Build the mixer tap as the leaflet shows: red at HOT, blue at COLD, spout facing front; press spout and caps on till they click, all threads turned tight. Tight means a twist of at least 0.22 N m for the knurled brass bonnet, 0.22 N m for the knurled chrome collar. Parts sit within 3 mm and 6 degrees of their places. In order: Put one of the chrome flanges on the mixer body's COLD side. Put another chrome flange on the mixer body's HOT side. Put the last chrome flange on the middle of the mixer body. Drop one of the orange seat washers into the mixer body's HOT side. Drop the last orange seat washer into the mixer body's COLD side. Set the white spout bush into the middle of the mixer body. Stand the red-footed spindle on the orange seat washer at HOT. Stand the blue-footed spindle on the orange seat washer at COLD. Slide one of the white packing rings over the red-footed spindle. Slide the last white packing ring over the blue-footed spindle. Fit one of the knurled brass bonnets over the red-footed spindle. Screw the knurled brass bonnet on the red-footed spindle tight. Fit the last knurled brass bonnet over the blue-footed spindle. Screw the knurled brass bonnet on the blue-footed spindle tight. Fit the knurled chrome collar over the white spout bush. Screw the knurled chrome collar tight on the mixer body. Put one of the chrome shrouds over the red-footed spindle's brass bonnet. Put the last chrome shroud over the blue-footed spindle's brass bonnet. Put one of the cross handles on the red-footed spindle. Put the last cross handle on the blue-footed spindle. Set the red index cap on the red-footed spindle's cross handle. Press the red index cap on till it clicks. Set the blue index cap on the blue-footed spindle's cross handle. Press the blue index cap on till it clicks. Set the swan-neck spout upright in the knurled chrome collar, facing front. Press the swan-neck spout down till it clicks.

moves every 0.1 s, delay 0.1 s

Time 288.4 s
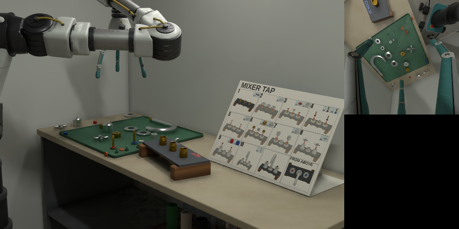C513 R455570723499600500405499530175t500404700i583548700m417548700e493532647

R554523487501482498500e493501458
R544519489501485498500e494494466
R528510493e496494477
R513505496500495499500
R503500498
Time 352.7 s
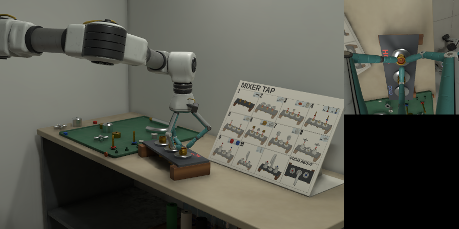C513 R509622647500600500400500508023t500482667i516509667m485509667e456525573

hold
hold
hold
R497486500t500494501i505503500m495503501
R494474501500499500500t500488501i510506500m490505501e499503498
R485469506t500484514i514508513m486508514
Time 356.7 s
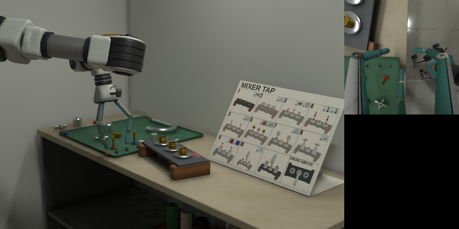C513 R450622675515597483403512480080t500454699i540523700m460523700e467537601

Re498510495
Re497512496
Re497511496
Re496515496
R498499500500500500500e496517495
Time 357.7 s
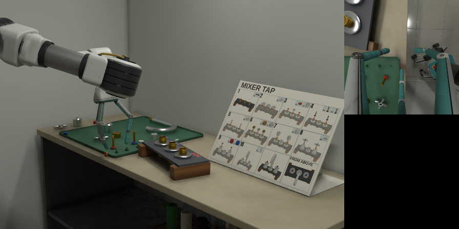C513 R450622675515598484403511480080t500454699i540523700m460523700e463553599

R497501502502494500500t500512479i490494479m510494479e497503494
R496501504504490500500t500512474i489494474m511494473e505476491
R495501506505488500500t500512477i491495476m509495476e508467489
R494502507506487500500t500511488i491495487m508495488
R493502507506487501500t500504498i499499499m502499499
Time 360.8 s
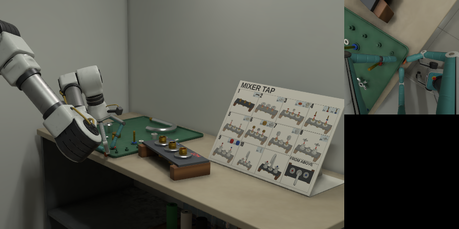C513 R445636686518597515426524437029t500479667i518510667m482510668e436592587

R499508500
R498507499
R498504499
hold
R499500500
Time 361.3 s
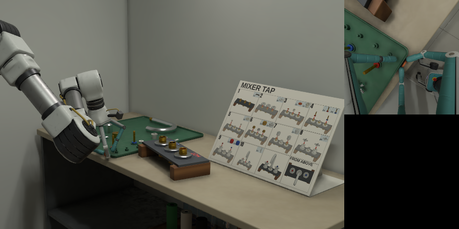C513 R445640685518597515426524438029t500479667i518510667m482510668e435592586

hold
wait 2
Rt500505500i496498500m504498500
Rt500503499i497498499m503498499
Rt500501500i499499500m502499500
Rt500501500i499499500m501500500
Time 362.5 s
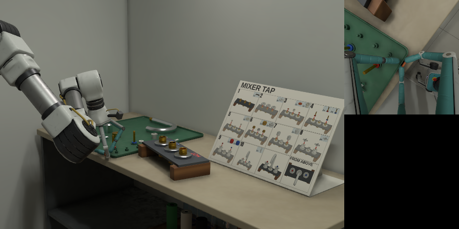C513 R445640685518597515426524438017t500487665i514508667m486508667e435592586

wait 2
R499498500
Rm501499499
hold
Ri499499499
R501496497499498501500
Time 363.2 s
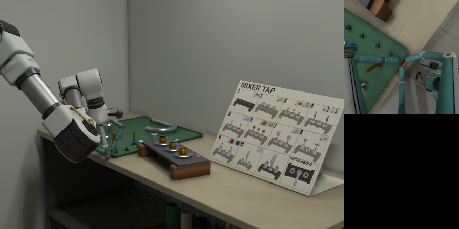C513 R445639686518597515426524438020t500484667i514508668m486508668e435592587

R503494494498496501500
R507494490497494502500i499499499m502499499e503491491
R509496487497492503500e502490489
R511498486497491503500
R511499485496491504500
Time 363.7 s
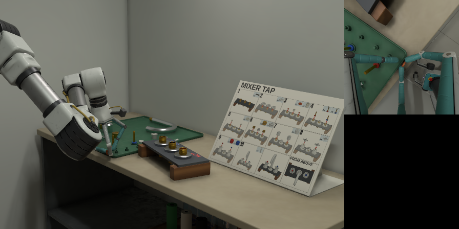C513 R447637683515598514429521433019t500484667i514508667m486508668e436590585

R512499486496491503500i498500499
R512499486496491504500
R511499487494491505500e514479493
R510500487491491506500i498500500e525468499
R510502489488490507500e535457507
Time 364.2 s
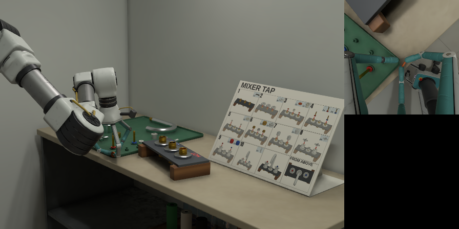C513 R452637677508599510438512423019t500484667i514508667m486508668e439584580

R510503490487490509500e537453513
R508503492488491509500m502500499e531461516
R506503493490493508500
R503504495493496505500
R502503497496497503500m502501499
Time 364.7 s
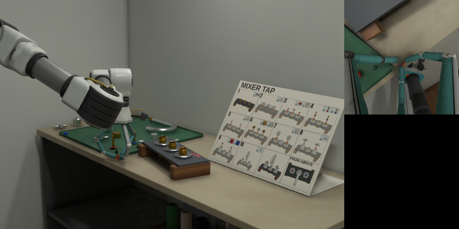C513 R455639672496600493448492415019t500484667i514508668m486508668e452568585

R500502498498499501500
hold
hold
hold
Rt500497500i501502499m499501499
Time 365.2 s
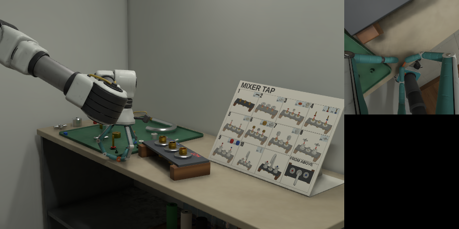C513 R456640671494599489451487414019t500484667i514508668m486509667e454566587

Rt500494500i504504499m495503499
Ri505504499m494503499
Ri504502500m496502500
Ri502500501m499500501
hold
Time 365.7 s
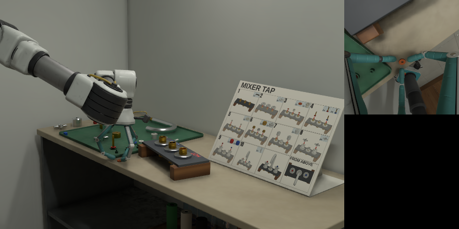C513 R456640671494599489451487414032t500478667i519512667m481512666e454566587

hold
R498500499504500498500t500501500i499499500
R498500498508500496500t500504498i496497498m504498498
R498502497510500495500t500501499i498499499m501499499
R499503497508500495500t500503498i496498498m504497498
R499503498505500496500t500499501i501501501m499500501
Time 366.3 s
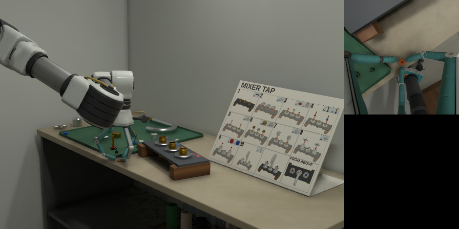C513 R456641671496600494450493413026t500481666i517510667m483510666e451568582

hold
Rt500498502m498501502
hold
hold
Rt500504501i496497500m504498500
R499500500
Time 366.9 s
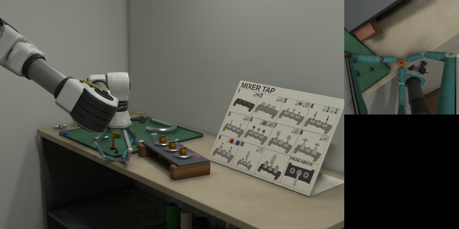C513 R456642671500600500450500413027t500481667i517510667m482510667e448569579

Rt500504501i496498500m504498500
Rt500504500i496498500m504498500
Rt500504500i496498500m504498500
Rt500504500i496498500m504498500
Rt500501500i499499499m502499499
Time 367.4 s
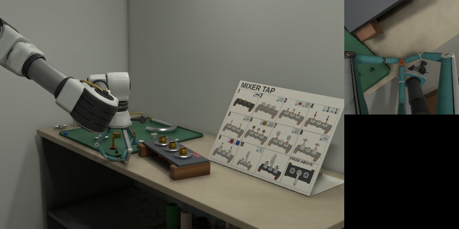C513 R456642671500600500450501413015t500487667i512507667m488507668e448569579

Rt500503498i495497497m505497497
R499497499
R499490499
R501480500
R504468502500502500500
R514461506500510500500t500504498i494497497m506497497
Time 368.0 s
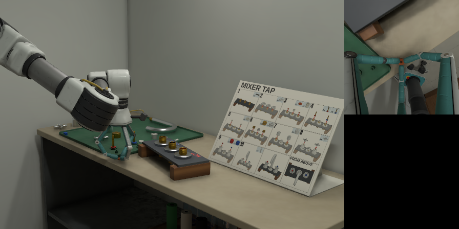C513 R457638671500600500450500413012t500489666i511506667m489506667e449569579

R529458511500524500500t500504497e515484513
R541461516500538500500t500505497i493496496m507496496e521474518
R548465519500550500500i492496496m508496496
R549471519500556500500t500506496i492495495m509495495
R550475519500559500500
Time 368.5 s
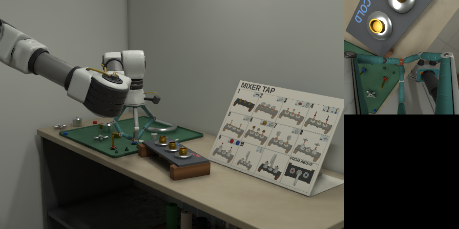C513 R469624675500600500423500437012t500489666i511506667m489506667e455561585

R548480518500554500500
R545484518500543499500
R534489513500529499500
R520493507
hold
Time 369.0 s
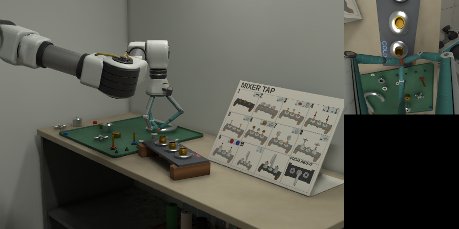C513 R489616683500600500400500505012t500489666i511506667m489506667e463550595

hold
hold
R502506493
R504513487
R504515486
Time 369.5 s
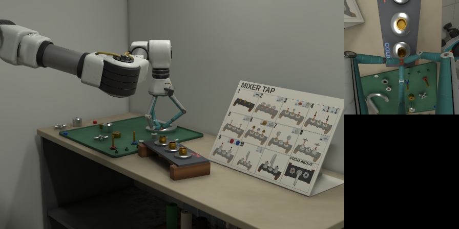C513 R491617683500600500400500507012t500489666i511506667m489506667e463549595

R502512491
R500508496
R499507499
R499505499
hold
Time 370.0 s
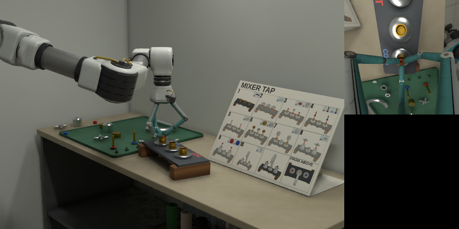C513 R492622680500600500400500507012t500489666i511506667m489506667e461553593

hold
Rt500505498i494496497m506496497
Rt500502499i498499499m502499499
Rt500499500i501500500m499500500
Ri501501500m499501500
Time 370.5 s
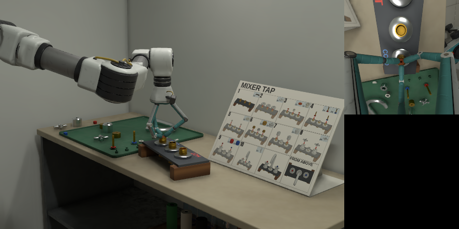C513 R492622680500600500400500507012t500488666i511506667m489506667e461553593

Rt500498500i502501500m498501500
Rt500497500i503502500m497502500
Rt500495501i504502501m496502501
Rt500495501m497502501
hold
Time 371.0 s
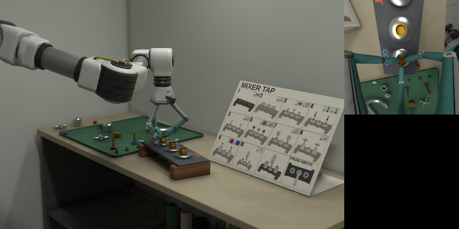C513 R492623680500600500400500507019t500485665i515507666m485508667e461553593

Ri501501500
R498497499t500500501i500501500
R498492499t500500501
R498488499
R499488500
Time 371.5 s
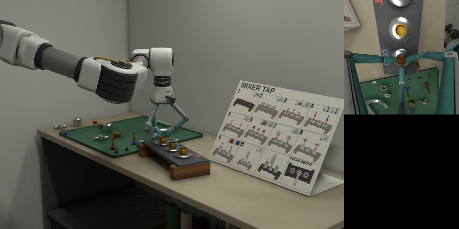C513 R492622680500600500400500507023t500482667i516509667m484509667e461553593

hold
Rt500499501
hold
hold
R497496510t500495500i505503501m495503501
R495493520t500492500i507504501m493504501e510477515
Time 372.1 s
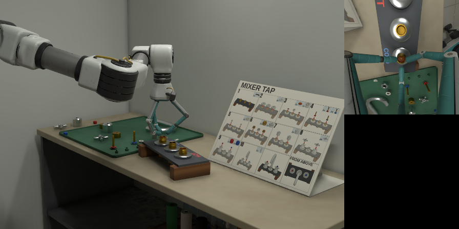C513 R492620680500600500400500507024t500481668i516509667m484509667e462552593

R494493529m494504500e511484525
R494497535500499500500i503502500
R492504541
R491509549501497500500
R489511557501497500500
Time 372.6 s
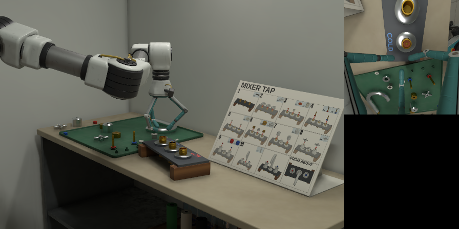C513 R490620693500600500400500506040t500473668i523513668m477513667e464552603

R488513562500496499500
R487514565500496499500
R487515567500496499500
R487514566501497499500
R488513561501497499500
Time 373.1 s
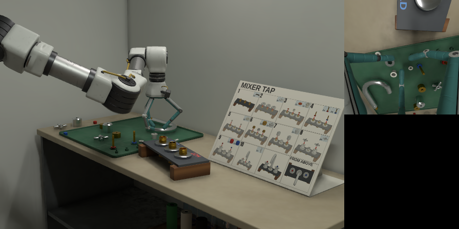C513 R486626720499600500400499501040t500473668i523513668m477513667e460569630

R490511552
R493508538
R495504522
hold
hold
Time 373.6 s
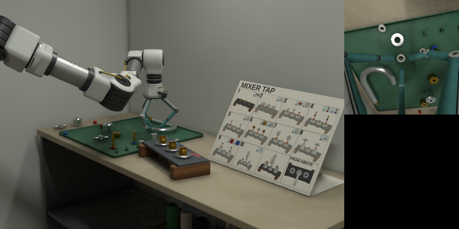C513 R483630738500600500400500499040t500473668i523513668m477513667e454572651

hold
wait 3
R499498498
hold
hold
hold
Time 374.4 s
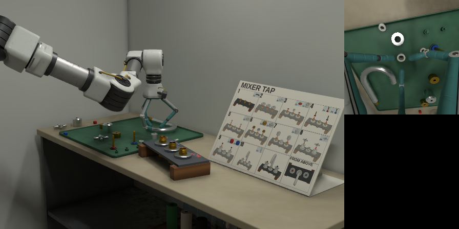C513 R483630738500600500400500499040t500473668i523513668m477513667e454572651

R500510499
R501521499
R501527498
R500524499
R499515499
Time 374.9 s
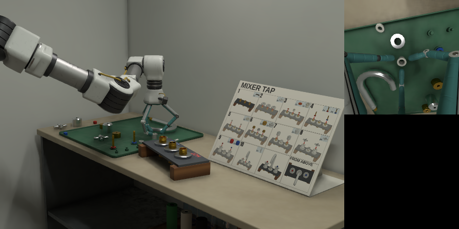C513 R484636737500600500400500499040t500473668i523513668m477513667e453573651

R498507500
hold
hold
hold
Rt500503500i497498500m502499500
Rt500506500i495497500m504497500
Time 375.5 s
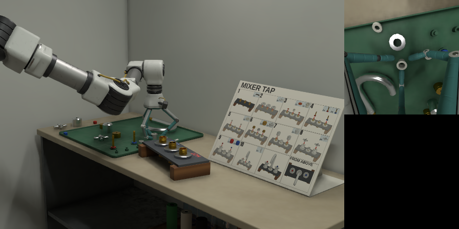C513 R484640738500600500400500499040t500474668i523513668m477513667e452575651

hold
Rt500505500i495497500m504498500
Rt500505500i495497500m504498500
Rt500505500i495497500m504498500
Rt500505500i495497500m504498500
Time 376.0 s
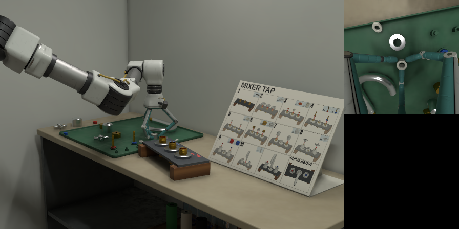C513 R484640738500600500400500499022t500483668i515508668m484509667e452575651

Rt500505500i495497500m504498500
Rt500505500i495497500m504498500
Rt500502498i498499498m502499498
Rt500503496i495498496m505497496
Rt500506495i493496494m508495495
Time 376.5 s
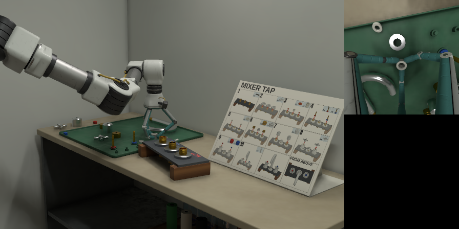C513 R484640738500600500400500499015t500487668i511506668m486508667e452575651

R498498499
R498492499t500505498i493496497
R499484497i493497497
R501474488
R504468476500499500500
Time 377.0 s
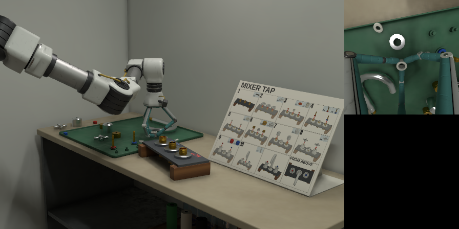C513 R484638737500600500400500499014t500488666i511506667m486508667e453574650

R507468458
R510471444500498500500
R512475435
R513476432499497501500
R513477432499497501500
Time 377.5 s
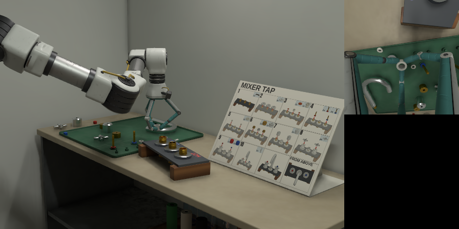C513 R488626718501600501400501497014t500488666i510506667m486508667e459569633

R513477433499497501500
R511480437500497500500
R510483441
R509486447500498500500
R508489455499498501500
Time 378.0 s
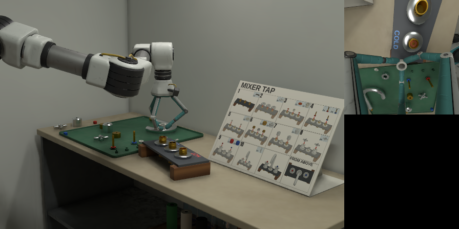C513 R493619691501600501400501493014t500488666i510506667m486508667e465552605

R506492462499498501500e500394481
R505494465500498500500e495405492
R506494463e490425492
R508494458e487444490
R507495462e488460490
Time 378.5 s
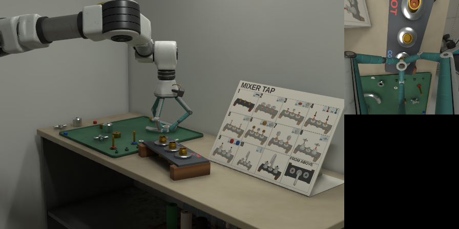C513 R496616675501600500401501490014t500488666i510506667m486508667e464512595

R504497475
R501498489
hold
hold
Rt500504499i492498496m508495496
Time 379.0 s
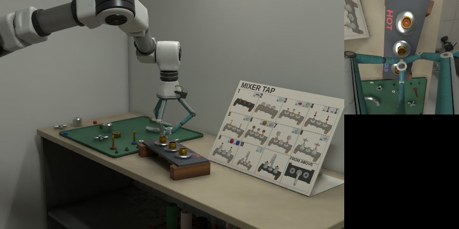C513 R498616667500600501400500490014t500488666i510506667m486508667e461501592

hold
hold
hold
R498499501
hold
